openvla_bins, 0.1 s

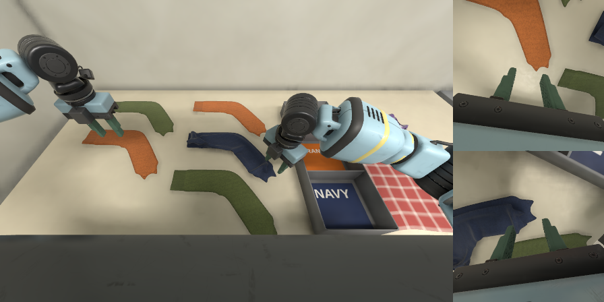R 156 40 533, -2 57 82, 56 68 -46, 48. L -343 -56 490, 0 58 81, 100 -1 1, 43. Base. Head 0 54. Camera 1347, 0 -59 -81

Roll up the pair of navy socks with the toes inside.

126 135 139 128 128 128 101 128 128 128 128 128 128 100 128 128 128 128 128
